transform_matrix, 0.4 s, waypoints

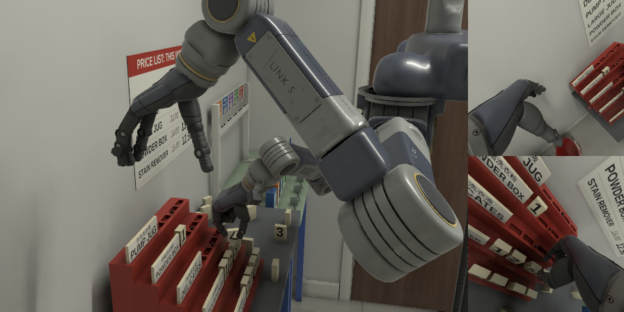R 429 61 120, 2 -22 -98, 100 10 0, 11, tips 15 29 124, 15 64 126, 6 44 68, -10 40 61, -21 39 55. L 373 418 411, 0 0 -100, -100 0 0, 96, tips 15 12 123, 21 -106 124, 4 -106 125, -13 -107 122, -28 -104 102. Base. Camera 44 961 610, 37 -88 -30, -92 -39 0
right matrix: -0.096 0.995 0.018 0.429 0.971 0.097 -0.217 0.061 -0.217 -0.004 -0.976 0.120; gripper: 0.011; thumb: 0.015 0.029 0.124; index: 0.015 0.064 0.126; middle: 0.006 0.044 0.068; ring: -0.010 0.040 0.061; little: -0.021 0.039 0.055
left matrix: 0.001 -1.000 -0.003 0.373 -1.000 -0.001 -0.003 0.418 0.003 0.003 -1.000 0.411; gripper: 0.096; thumb: 0.015 0.012 0.123; index: 0.021 -0.106 0.124; middle: 0.004 -0.106 0.125; ring: -0.013 -0.107 0.122; little: -0.028 -0.104 0.102
base: 0.000 0.000 0.000

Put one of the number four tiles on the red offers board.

right matrix: 0.161 0.966 -0.201 0.447 0.976 -0.186 -0.115 0.017 -0.148 -0.178 -0.973 0.140; gripper: 0.010; index: 0.015 0.065 0.126; middle: 0.007 0.043 0.074; ring: -0.010 0.040 0.066; little: -0.021 0.039 0.057
left matrix: 0.001 -1.000 -0.002 0.373 -1.000 -0.001 -0.002 0.418 0.002 0.002 -1.000 0.411
